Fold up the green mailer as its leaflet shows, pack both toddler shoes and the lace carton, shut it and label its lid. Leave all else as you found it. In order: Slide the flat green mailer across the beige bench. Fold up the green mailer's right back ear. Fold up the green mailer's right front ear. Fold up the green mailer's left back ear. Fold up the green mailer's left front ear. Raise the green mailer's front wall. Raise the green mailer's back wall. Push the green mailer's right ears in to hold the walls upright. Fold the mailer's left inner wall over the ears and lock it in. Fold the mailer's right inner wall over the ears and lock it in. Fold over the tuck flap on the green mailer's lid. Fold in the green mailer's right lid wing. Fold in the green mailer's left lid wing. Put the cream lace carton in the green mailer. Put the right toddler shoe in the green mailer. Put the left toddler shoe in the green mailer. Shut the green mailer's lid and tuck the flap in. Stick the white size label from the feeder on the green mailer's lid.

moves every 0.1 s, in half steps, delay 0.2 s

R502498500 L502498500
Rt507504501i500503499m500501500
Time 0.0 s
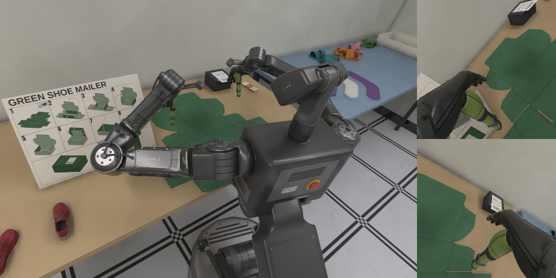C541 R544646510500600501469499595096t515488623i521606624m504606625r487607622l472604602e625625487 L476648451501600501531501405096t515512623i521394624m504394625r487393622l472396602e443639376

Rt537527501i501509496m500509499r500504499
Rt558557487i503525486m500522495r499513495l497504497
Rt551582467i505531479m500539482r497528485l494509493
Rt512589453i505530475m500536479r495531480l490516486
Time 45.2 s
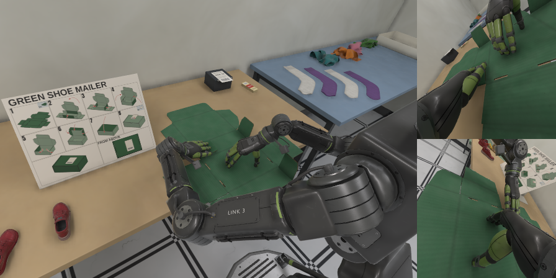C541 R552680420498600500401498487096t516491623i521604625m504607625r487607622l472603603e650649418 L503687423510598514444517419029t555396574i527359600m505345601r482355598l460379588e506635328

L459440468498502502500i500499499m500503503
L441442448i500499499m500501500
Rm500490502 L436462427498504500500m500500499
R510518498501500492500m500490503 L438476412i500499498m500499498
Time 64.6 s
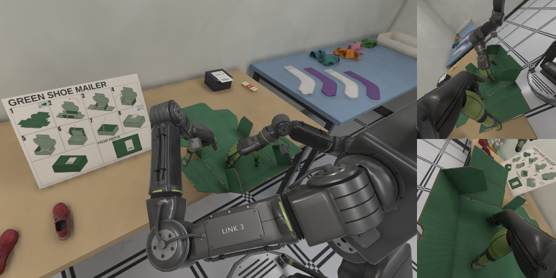C541 R552680420498600501401498487096t515487623i521604625m504606625r487607622l472603603e651649418 L507639389506600505421507439072t515512623i515394624m506456574r490460566l478461559e494622308

L497496547
Rm502496503 L497496561498500502500t500491501i500504501
Rt500501500 L496496565497502505500t500493501i500508501
L496498567497502505500t500493500
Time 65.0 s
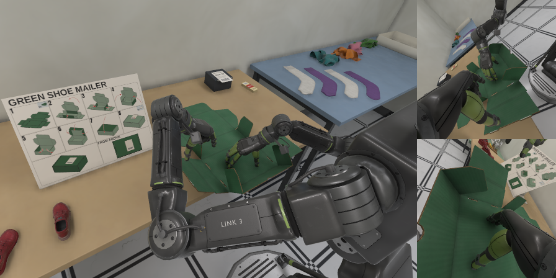C541 R552680420498600501401498487096t515487623i521604625m504606625r487607622l472603603e651649418 L506639396505600504421506439061t515504624i515398625m506456574r490460566l478461559e494623314

L496500567496500503500i500506500
L496504567496500501500t500496500i500504500
Rm501497501 L496508565496502501500t500495500i500504500
L496512563496502501500t500494500i500505500
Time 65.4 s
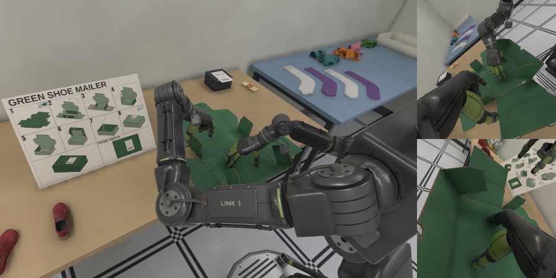C541 R553680420497600501401497487096t515488623i521604625m504606626r487607622l472603603e651649418 L505639410503600500420503440050t515496624i515406626m506456574r490460566l478461559e496621329

L498516563494502499500i500504500
L500520563494502499500t500496500i500504500
L497524559494500499500t500496500i500505500
Rt500499500m500497501 L498528553495500497500t500496500
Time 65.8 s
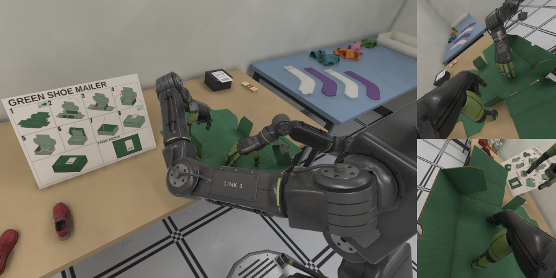C541 R553680420497600501401497487096t515488623i521604625m504606625r487607622l472603603e651649418 L504643425504600496419501441042t515491624i515412626m506456574r490460566l478461559e499617345

L498532543496500499500i500504500
L500536526498500500500t500497500i500505500
Rm500496502 L500538510500500500500t500497500i500505500
L500542502t500497500i500505500
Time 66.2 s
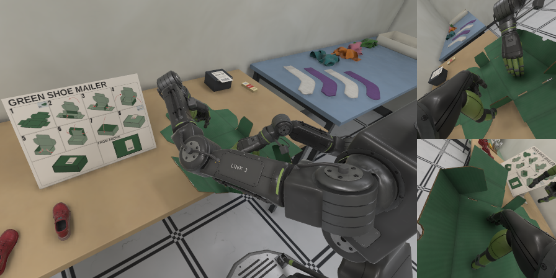C541 R553680420497600501401498487096t515487623i521604625m504607625r487607622l472603603e651649418 L504649435506599491419500441035t515487624i515417626m506456574r490460566l478461559e506611359

L500542500t500497500i500505500
L500540498t500497500i500505500
L502538498t500496500i500505500
Rt500501500 L502536498t500496500i500505500
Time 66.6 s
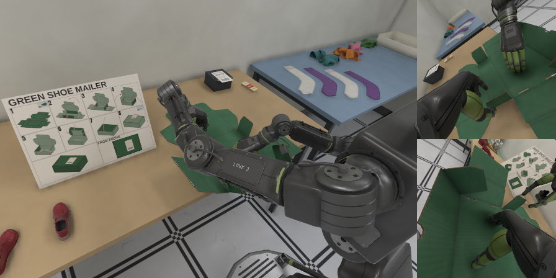C541 R553680420498600501401498487096t515487623i521604625m504607625r487607622l472603603e651649418 L503658436506599491419500441029t515483624i515423626m506456574r490460566l478461559e509613361

L502532498t500496500i500505500
Rm501496503 L500518498t500496500i500505500
Lt500496500i500505500
Rm501495503 Lt500496500i500506500
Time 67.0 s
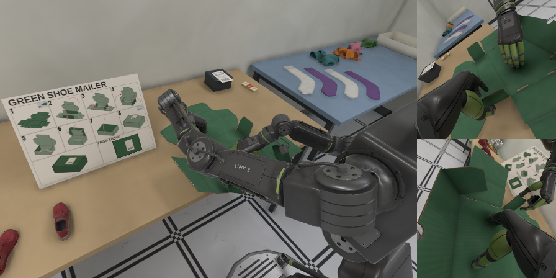C541 R553680420498600501401498487096t515488623i521604625m504607625r487607622l472603603e651649418 L504666436506599492419500441021t515479624i516429626m506456574r490460566l478461559e510615362

Lt500496500i500506500
Lt500496500i500506500
Lt500496500i500506500
Rm501496501 Lt500496500i500506500
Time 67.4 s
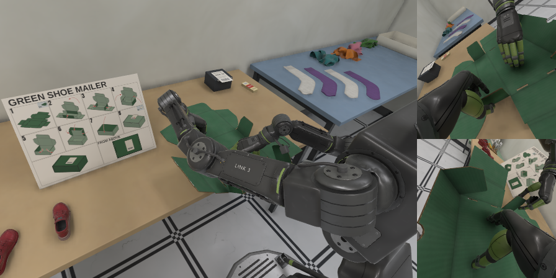C541 R553680420497600501401497487096t515488623i521604625m504607626r487607622l472603603e651649418 L503666436506599492419500441014t515474624i516435626m506456574r490460566l478461559e511615362

Lt499495500i500506500
Li500506500
Lt500495500i501506500
Lt500495500i501507499
